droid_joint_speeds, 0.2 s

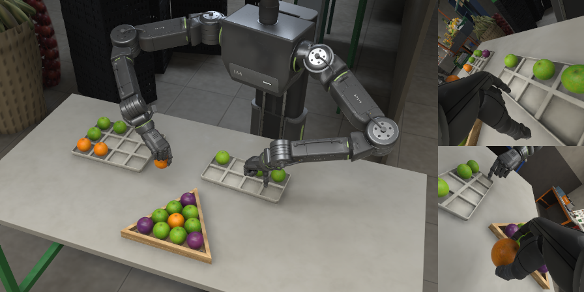R joints 84 51 -102 101 110 -46 -48, 478 -132 129, -1 -1 -100, 9 100 -1, 31, tips 12 9 105, 13 68 106, 5 38 53, -9 35 47, -18 35 43. L joints 47 64 -73 124 92 -56 -54, 335 151 85, 1 0 -100, 20 98 0, 47, tips 13 2 105, 12 -80 106, 5 -36 62, -8 -34 55, -18 -33 50. Torso joints 781. Base. Camera 1379 689 1191, -64 -42 -64, -56 83 1

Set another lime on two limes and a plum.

[0.18, -0.64, -0.20, -0.29, -0.47, 0.39, 1.18, 0.81, 0.000, 0.000, 0.000, 0.000, 0.000, 0.000, 0.000, 0.000, 0.000, 0.000, 0.000, 0.000, 0.000, 0.000, 0.000, -0.15, 0.22, -0.09, 0.28, 0.03, -0.09, -0.44, 0.41, 0.000, 0.000, 0.000, 0.000, 0.000, 0.000, 0.000, 0.000, 0.000, 0.000, 0.000, 0.000, 0.000, 0.000, 0.000, 0.003, 0.000, 0.000, 0.00]
